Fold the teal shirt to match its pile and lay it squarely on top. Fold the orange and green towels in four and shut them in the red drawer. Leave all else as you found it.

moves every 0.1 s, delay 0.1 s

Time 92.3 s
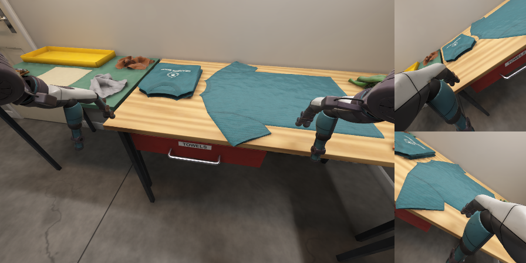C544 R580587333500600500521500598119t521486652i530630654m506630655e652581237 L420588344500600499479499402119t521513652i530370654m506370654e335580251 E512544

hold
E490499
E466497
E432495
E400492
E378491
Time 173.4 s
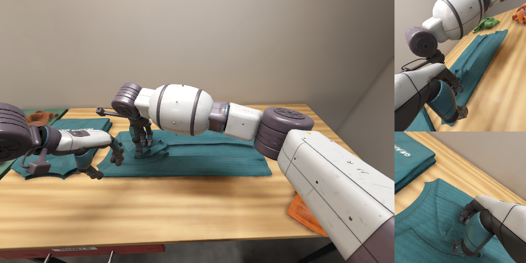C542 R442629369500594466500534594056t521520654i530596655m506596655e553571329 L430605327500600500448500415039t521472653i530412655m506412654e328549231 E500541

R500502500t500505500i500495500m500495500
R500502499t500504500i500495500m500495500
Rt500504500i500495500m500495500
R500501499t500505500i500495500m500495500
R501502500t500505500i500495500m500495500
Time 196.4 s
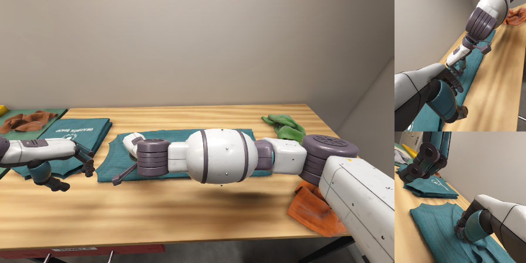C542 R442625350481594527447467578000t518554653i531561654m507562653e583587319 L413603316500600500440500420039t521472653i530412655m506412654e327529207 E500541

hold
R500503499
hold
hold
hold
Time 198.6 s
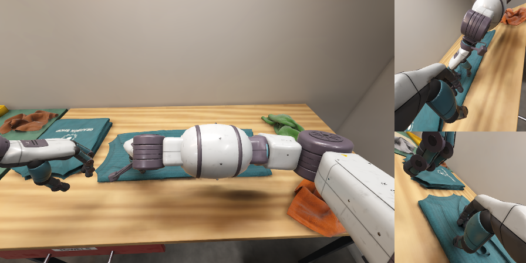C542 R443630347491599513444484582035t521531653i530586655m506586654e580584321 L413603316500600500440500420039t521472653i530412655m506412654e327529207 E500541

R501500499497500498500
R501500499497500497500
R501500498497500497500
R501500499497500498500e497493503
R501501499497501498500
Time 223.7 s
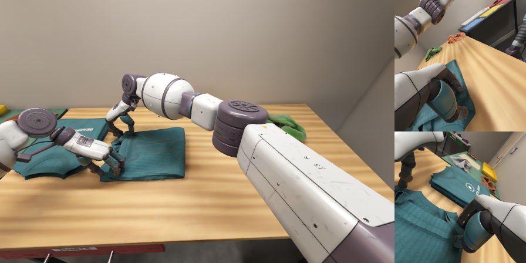C542 R414630392505600500400505496030t522534652i530585654m506585654e524565327 L417630340508600500400508495040t522472653i530412655m506412654e336577243 E500541

R495501499499500508500e508505501 L496500499499500509500
R493500499499500509500e510504501 L493501499499500511500
R491501498500500509500t500495500i500503500m500504500e507507501 L491501500499500511500
R488501498500500508500t500494500 L488500500500500509500
R483500498500500506500t500494500 L484500499500500506500
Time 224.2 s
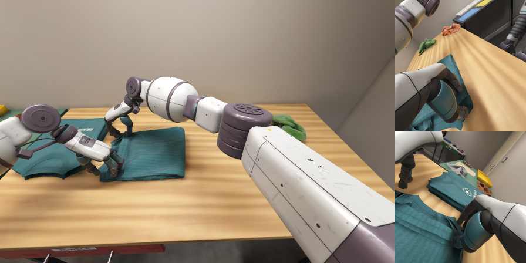C542 R410630391492600499400492496034t522531653i530586654m506585654e528568327 L413630340493600499400493495040t522472653i530412655m506412654e336575246 E500541

R479501497 L480501499500500503500
R478501498500500502500 L478500499500500502500
R479500498 L480500499
R486499499500500501500 L485499499
R491497499t500501500 L490498499
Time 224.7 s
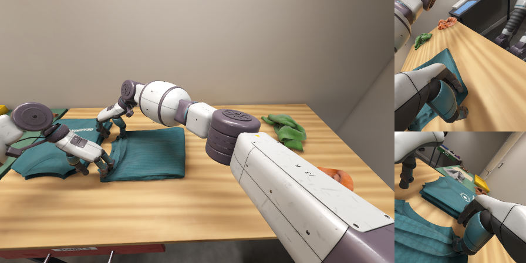C542 R400630390486599499401486496043t522525653i530588654m506588654e519570324 L403630339486599499401486495040t522472653i530412655m506412654e335572243 E500541

R495494501500500499500t500502500 L494494499500501498500
R495490500 L496490499500501497500
R497485500500500498500 L495485498500500497500
R498482499e499485503 L496481498500500497500
R498476500501500498500 L497477498500500497500
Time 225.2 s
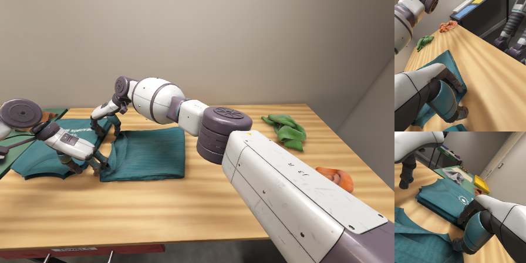C542 R397626390487599498401487495041t522527653i530589654m506588654e515567323 L400626339490599500401490496040t522472653i530412655m506412654e333569241 E500541

R499475500 L499476497500500497500
R499479500500500499500 L499480498500500497500
R499484500 L499484499
R499492500 L499492499499500499500
R500497500
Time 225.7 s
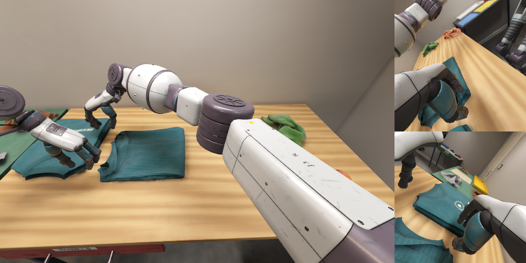C542 R396615390489599499401489495041t522527653i530589654m506588654e514560325 L399615338495600500400495496040t522472653i530412655m506412654e332565239 E500541

hold
hold
R503499502500500499500t500498500i500502500m500502500 L504498502500496499500t500502500i500498500m500498500
R507498504i500503500m500503500 L508495503501491499500t500503500i500497500m500497500
R512496505500500498500 L512493504501487499500
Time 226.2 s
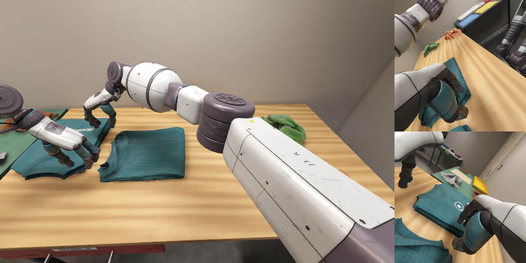C542 R397614390490599499401490495042t522527653i530589654m506589654e515559325 L399614338496600499400496494041t522473653i530411655m506412654e332564239 E500541

R516495506500500498500 L516492505501483499500
R518494507500500498500t500499500 L518491506501482499500
R518495507500500498500 L517491506501481499500
R517496506500500498500e512493505 L517492506501481499500
R517496506500500498500 L518493505501481499500e498492498
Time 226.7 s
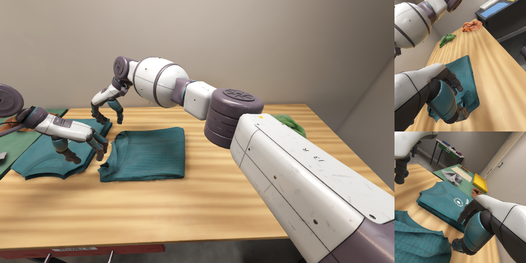C542 R405612394493600499400493495046t522525653i530591654m506591654e520557327 L407610341497600499407497464046t521475653i530409655m506409654e331562237 E500541

R517496506500500498500 L518493505501482498500
R518496506500500498500 L518493505501482498500
R518497505500500497500 L518495504501481499500
R518497504 L519496503501481499500
R519498504500500498500 L519497503502482499500
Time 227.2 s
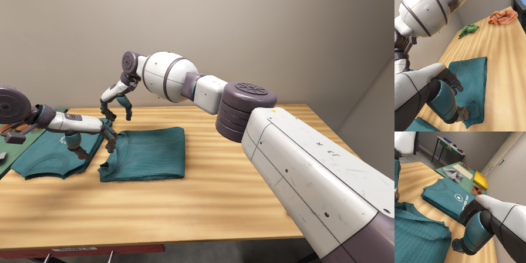C542 R414609397497600500400497495046t521525653i530591654m506591654e526555329 L417606343499600499425498434046t521475653i530409655m506409654e331560237 E500541

R519499504500500498500 L519498503501482499500
R519500504500499499500 L519499503501481500500
R519500504500498500500 L519500503501481500500
R520500503500497500500e515500503 L520500502501481500500
R521500504499497500500e515498502 L520500502500482500500
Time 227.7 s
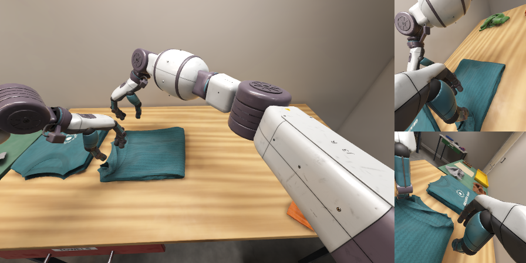C542 R425609399499600500400499494046t521525653i530591654m506591654e535555331 L427605345500600500451500413046t521475653i530409655m506409654e333566242 E500541

R521500503499497501500 L520500502500482500500
R521500503500497501500 L520500502500481500500
R521500503500496501500 L521500502500481500500
R521500503 L521500502500481501500
R521500503499497500500 L521500502500482501500e524521534
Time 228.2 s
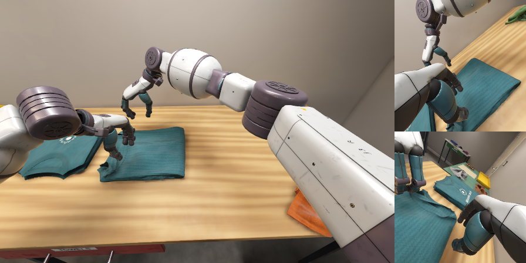C542 R436609400498600500401498488046t521525653i530591654m506591654e544556331 L438605346501600500484500401046t521475653i530409655m506409654e340577255 E500541

R522500503500497500500 L521501502500482501500e526519535
R521500502500497501500 L521501502500481500500
R521501502499497501500 L522501501500481500500
R521499502499497501500 L522500501500482501500
R520500501500497501500e515499500 L521501500499482501500e532508536
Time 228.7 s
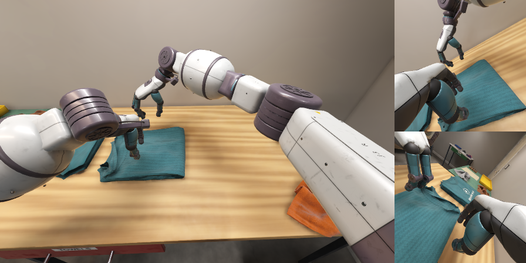C542 R447609402497600499402497483046t521525653i530591654m506591654e552557331 L449605347501600501519500402046t521475653i530409655m506409654e355589273 E500541

R519500501500497500500 L519500500499483501500e526498534
R516499500500497500500 L518500500499486501500e517481532
R515500500499498501500 L517501500500487501500e508460533
R514500500 L515500500500488501500e504447532
R514501499500499500500 L514500500500489501500e506446530
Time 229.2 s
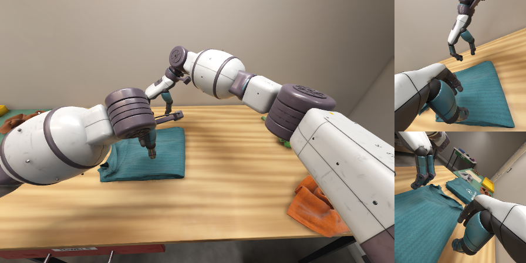C542 R457609402495600499403495477046t521525653i530591654m506591654e559558331 L460605347500600501547501412046t521475653i530409655m506409654e366583291 E500541

R514500499500498500500 L514500500500489500500e511446528
R516501498500498501500 L517501499500487501500e518443531
R519501497499498501500 L520502499500486501500e526444532
R523503496499498501500 L524504499501485501500e536447533
R524503495499498501500 L526505498501483502500e544452533
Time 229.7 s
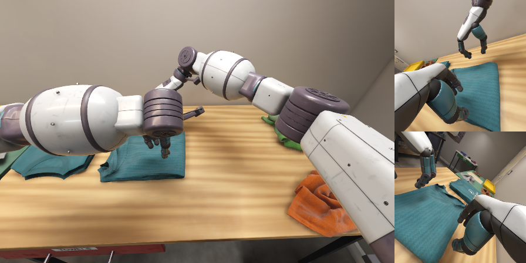C542 R465609401494600498403494475046t521525653i530591654m506591654e567559330 L468606347498600502566503425046t521475653i530409655m506409654e374554307 E500541

R524505495500498501500 L525506498501482502500e548458530
R522504495500498501500 L524507499501482502500e546466525
R519507495499498501500 L521510499501481502500e544476521
R515506496499498502500 L517511499501481502500e540483517
R510513497499498501500 L511516499501484502500e534491513
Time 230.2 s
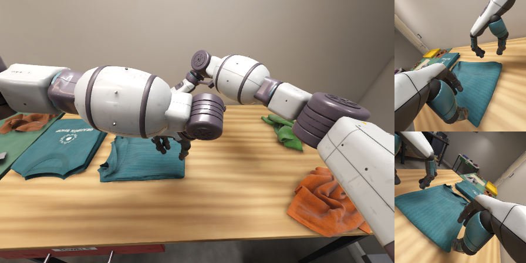C542 R477611399492600498405492471046t521525653i530591654m506591654e577562328 L480610346493600504587508451046t521475653i530409655m506409654e397534322 E500541

R505518499500498501500 L506522500500488501500e524493508
R501523500 L503525500500492500500e520494506
R499525500 L501526500e515492504
R500525498 L499523499e512496503
R500507501 L500508501e506495501
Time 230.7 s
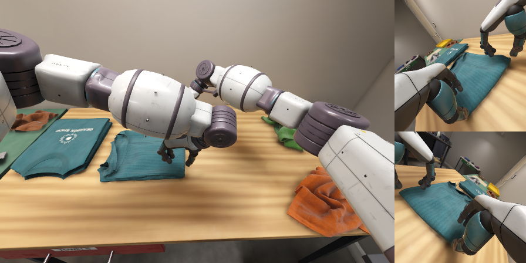C542 R480622397491600497406490469046t522525653i530591654m506591654e579568326 L483622345491600503595510469046t521475653i530409655m506409654e410529326 E500541

Le501499500
R500499500
hold
R500505500 L500504499
R500507501 L500507500e505497501
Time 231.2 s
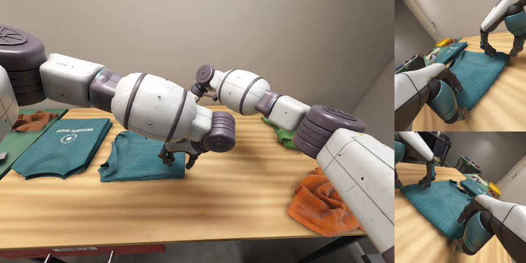C542 R480624398491600497406490469046t522525653i530591654m506591654e579569326 L483625346491600503595510469046t521475653i530409655m506409654e412528327 E500541

R500511500 L500510500e507494501
R500512499 L500511500e509493502
R500510500 L500511499e509498502
R500515498 L499513498499500501500e504505502
R500504502 L499505502e502501500
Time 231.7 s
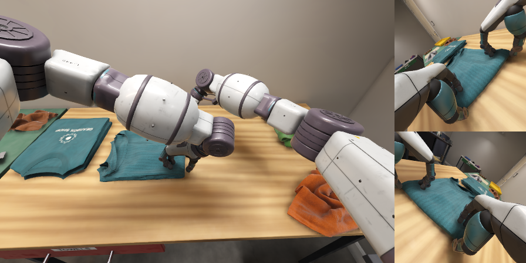C541 R479629397491600497406490469047t522525653i530591654m506591654e578572326 L483629345491600503594510469046t521475653i530409655m506409654e415526327 E500541

R500506499 L499505499
hold
hold
R500499501
hold
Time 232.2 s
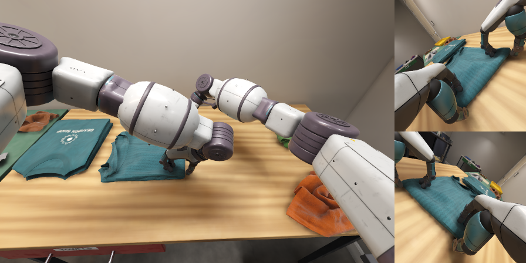C542 R480633398491600497406490469047t522525653i530591654m506591654e577573326 L483633346490599503594510469046t521475653i530409655m506409654e416529328 E500541

hold
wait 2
R500502500 L500502501
R500503500 L500503501
R499504500 L500503500
R499503500 L500503500
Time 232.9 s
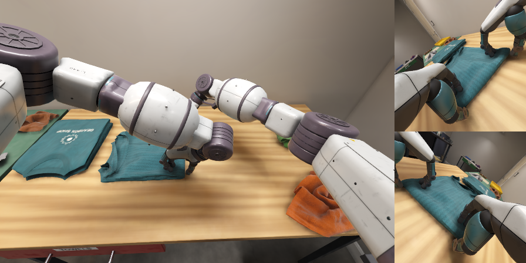C542 R479634398491600497406490469047t522525653i530591654m506591654e577574325 L483633346490599503594510469046t521475653i530409655m506409654e416529328 E500541

R500503500 L500503500
R500503500 L500502500
Ri500500501
hold
Rm500500501 L499501500m500499501
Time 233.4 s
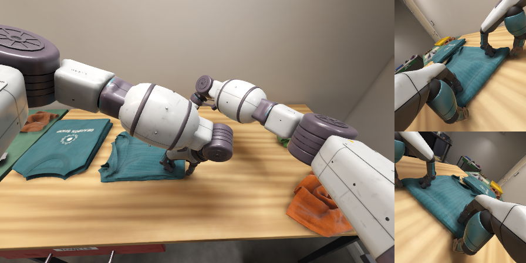C542 R479635398490599497406490469046t522525653i530591655m506591654e577574325 L483634346490599503594510469046t521475653i530409655m506409654e416530328 E500541

hold
hold
R500502500 L500501500
R500503500m499500500 L500502500
Rm499501500
Ri500501500 L500502500i500501500
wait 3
Rm500501501
R500503500 L499502501m499500500
Ri500501499 L499503501i499500500
R499504500m501501500 Lm499499500
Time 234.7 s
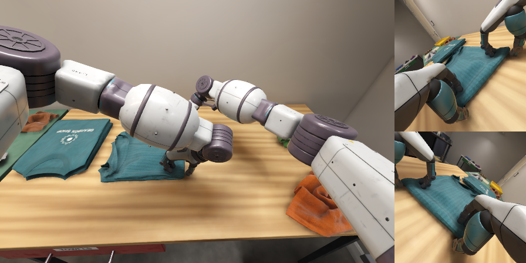C542 R479635398490599497406490469046t522525653i530591655m505591655e577575325 L483635346490599503594511469046t521475653i530409655m506409654e416530328 E500541

Lm500499500
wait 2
Rt500503500i500500501m500498500 Lt500497500i501502500m500502500
Rt500505500i500497501m500496500 Lt500495500i501505500m500504500
Rm500496500
Rt500505500i500496500m500496500 L500502500t500495500i500505500m500504500
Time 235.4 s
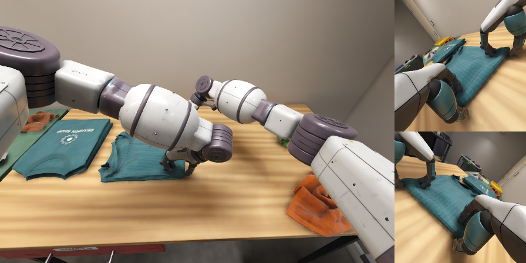C541 R479635398490599497406490469044t522526653i530590654m506590654e577575326 L483635346490599503594510469043t522473653i530410655m505410654e416530328 E500541

Rt500504500i500495500m500496500 Lt500496500i500505500m500504500
Rt499504500i500495500m500496500 L501503500t500496500i500505500m500504500
Rt499504500i500495500m500495500 Lt500496500i500506500m500504500
R502504501t500504500i500494500 Lt500496500i500506500m500505500
Rt500504500i500494500m500495500 Lt500496500i500507499
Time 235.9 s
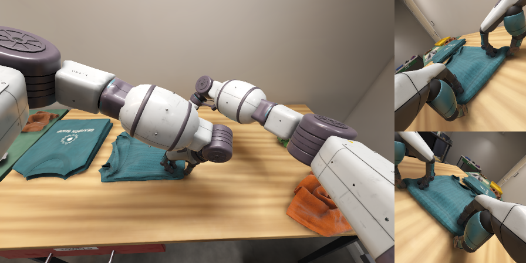C541 R479635398490599497406489469033t521533653i530585655m506586654e577575326 L483635346490599503594511469032t522468653i530416655m506414654e416530328 E500541

Rt500504500i500493500m500495500 Lt500496500i500507499m500505500
R501505501t500504500i500492499m500495500 Lt499496500i500507499m500505500
Rt500505500i500492499m500495500 Lt499495500m500505500
Rt500505500i500497499m500495500 Lt500495500i500506500m500505500
R502505502t500505500m500495500 Lt500495500i500506500m500505500
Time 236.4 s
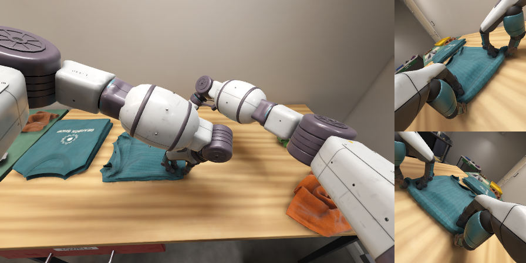C541 R479635398490599497406489469022t522538653i530579655m506580655e577575326 L483635346490599503594511469021t521462654i530422655m506419654e416530329 E500541

Rt500505500m500494500 L501504500t500494500i500507500m500501500
R502504502t499505500m500499500 L501504500t500494500i500502499m500499500
Rt499506500 Lt500493499
R502505501t500506499 Lt500492499
Rt500506499 L501503500t499493499
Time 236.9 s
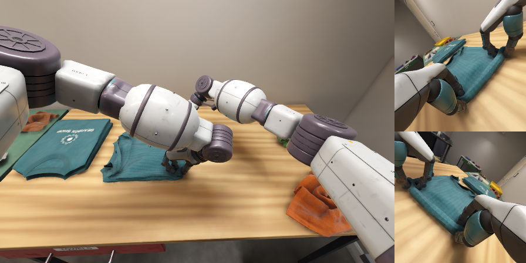C541 R479635398490599497406489469015t521544654i530579655m506579655e577575326 L483635346490599503594511469015t522457654i530424655m506420655e416530329 E500541

Rt500506499i500499500m500499499 Lt499494499
Lt499494499
Rt500505500 Lt499494499
R501504501t499505500m500499500 Lt500496499i499504499m500501500
Rt499506500 Lt501482493i499515496m500507498
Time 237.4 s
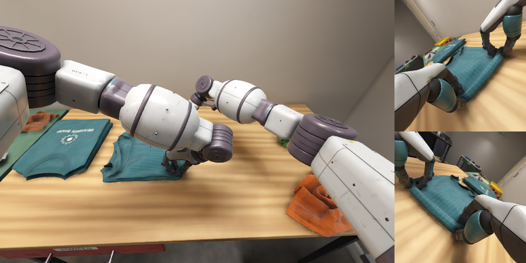C541 R479635398490599497406490469011t522548654i530580655m506580655e577575326 L483635346490599503594511469010t522452654i530423655m506419655e416530328 E500541

Rt500512496i500491498m500495499 Lt503468486i499524492m501512496
Rt502525489i499481494m500490496 L500504500t504463482i499528489m501514495
Rt504537481i499473490m500485494
Rt504536481i499473489m501485494
Lt505464482m500511496
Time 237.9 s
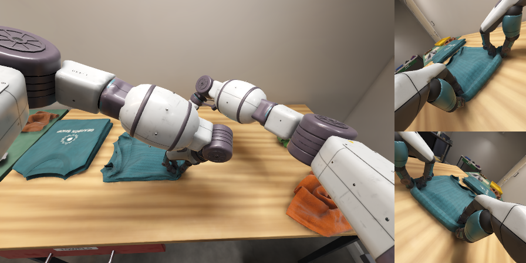C541 R479635398490599497406490469005t522553653i530577655m506578654e577575326 L483635346490599503594511469003t522448653i527425655m506424654e416530328 E500541

L500503500t505464482
hold
hold
L500504499
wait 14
R500500501500500498500 L500498500499500499500
R499494501 L498492500499500498500
R496486500501500497500i500474490 L496485501499500497500
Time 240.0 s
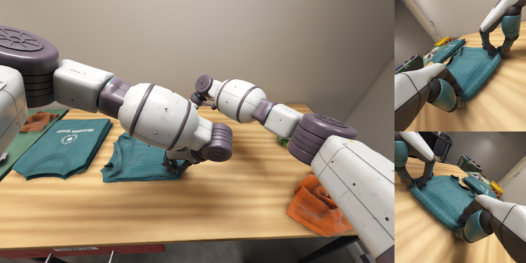C542 R479634397491600497406491468004t522553653i529577654m506578654e577574325 L483634346490599503594510468003t521448653i527425655m506425654e415530328 E500541

R494479499501501496500 L494479501498499496500
R493475498501501496500 L494476501499499496500
R493476498501500497500 L493477500499500497500i502527489e483482492
R492477499 L493478500
R492477500500500499500 L492477501499500499500
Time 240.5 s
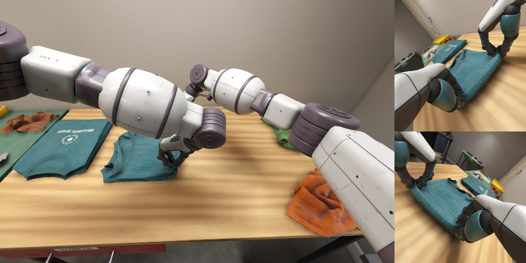C542 R476624397497600499405497469004t523553653i532576655m506577654e576569327 L480624347496600501595504468003t521448653i527425655m506425653e407525325 E500541

R491481499500500498500 L491479500499500499500
R489477500e494485506 L489477500e484485490
R488477499e493485506 L488478499499500499500e488476489
R488479499500500499500 L488479499499500498500e491471488
R487477500 L488477500e488473487
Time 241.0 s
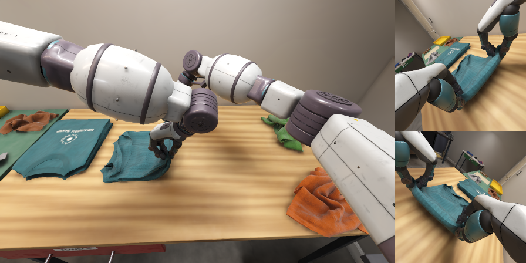C542 R471611397499600499405499469004t523553653i532576654m506577654e573561329 L474611346499600500595501468003t521448653i527425655m506425653e400515320 E500541

R487480500500500498500 L488480499499500499500e485483488
R489484500 L488484499
R491488500501500499500 L491489500
L496495500500500500500
R500498500 L500498500
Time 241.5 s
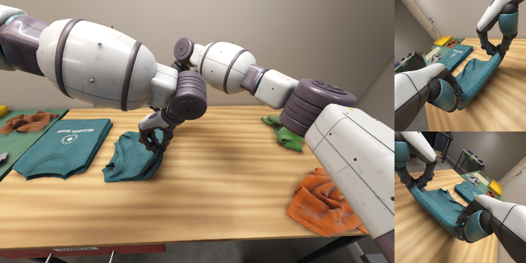C542 R465602397501600500405501469004t523553653i532576654m506577654e567555331 L469602346500600499595500468003t521448653i527425655m506425653e393506314 E500541

hold
hold
hold
R499498500e497505499 L500497500e496505499
R500490500e493512497 L500491500e490515500
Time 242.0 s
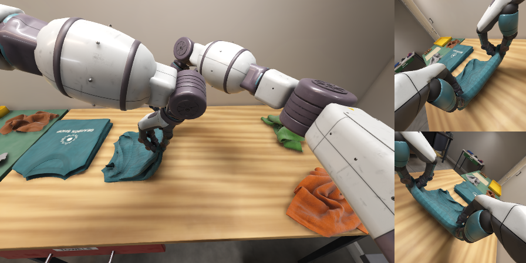C542 R465602397501600500405501469004t523553653i532576654m506577654e567554331 L469602346500600499595500468003t521448653i527425655m506425653e393506314 E500541

R500481501e488512495 L500483501501500500500e487519500
R500474501501500500500e485506493 L499476501e487518499
R499470500e483498493 L499470500e489514497
R500472499e485490493 L500473499e493507496
R500476499e486486493 L500477499501500500500e496502496
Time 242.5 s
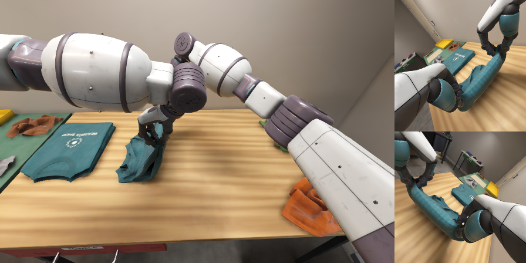C542 R465599400500600501405500469004t523552653i532576654m506577654e561567331 L469599349500600500595500468003t521448653i527425655m506425653e387523316 E500541

R500477500501500499500e487484492 L500478500e497497495
R499477500e486483492 L500478500e499490494
R500480500e486482491 L500480500e501485493
R500481499e484482489 L500481499e501483492
R500483499e482482488 L501483499e502483491
